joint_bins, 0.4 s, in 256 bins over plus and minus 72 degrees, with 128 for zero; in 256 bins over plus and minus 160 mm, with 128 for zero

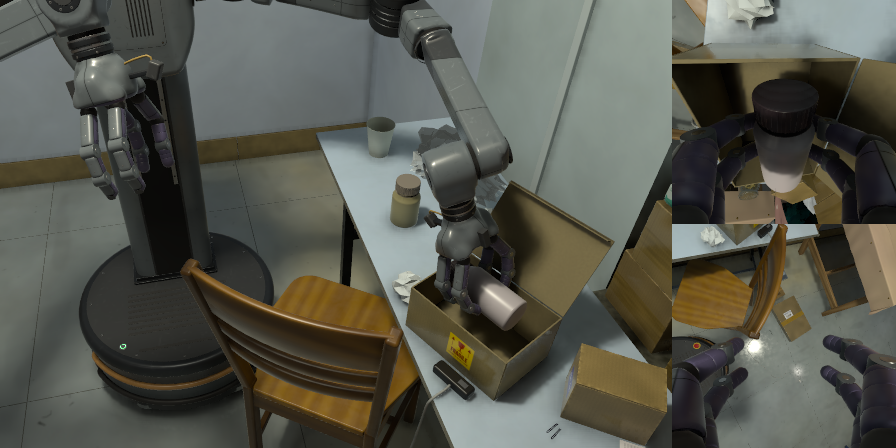R joints 74 35 -62 125 68 -99 100, 585 14 386, 38 18 -91, 89 -36 30, 99, tips 22 -59 176, 22 59 176, -22 59 176, -22 -60 176. L joints 82 65 -97 66 -107 63 121, 712 580 116, 24 30 -92, -42 89 18, 49, tips 22 34 175, 22 -34 175, -22 -38 176, -22 38 175. Torso joints 640. Camera 1411 88 957, -73 21 -65, 26 97 3

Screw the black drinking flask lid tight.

128 128 128 128 128 128 128 168 128 128 128 128 128 128 128 128 128 128 128 128 119 123 127 120 128 119 129 58 128 128 128 128 128 128 128 128 128 128 128 128 128
